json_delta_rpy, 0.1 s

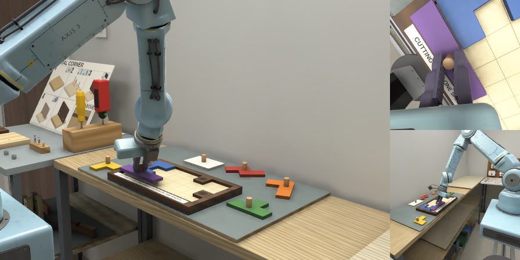R 523 97 59, 16 47 -87, 95 -32 1, 13. Base. Camera -116 -781 413, 66 71 -23, 73 -68 1

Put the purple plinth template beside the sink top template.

{"arm": {"position": {"x": -0.3, "y": -0.4, "z": -1.1}, "grip": 0.14}}
